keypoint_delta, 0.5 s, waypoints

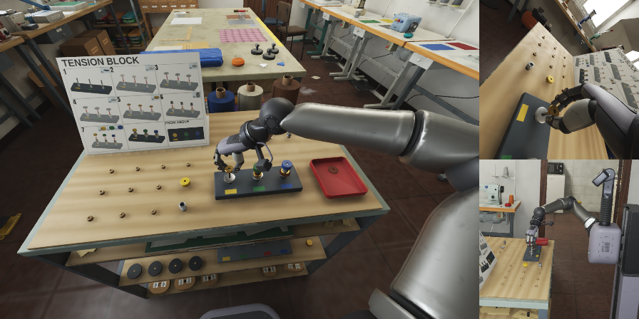R -27 378 321, -2 100 1, -95 -2 30, 17, tips 13 25 104, 20 54 105, 4 54 105, -9 36 47. Base. Head -7 47. Camera 472, 0 73 68, 100 0 0

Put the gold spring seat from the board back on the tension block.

R500509499486500504514500496t501510497i498495498m500495498r500500500 B500500500
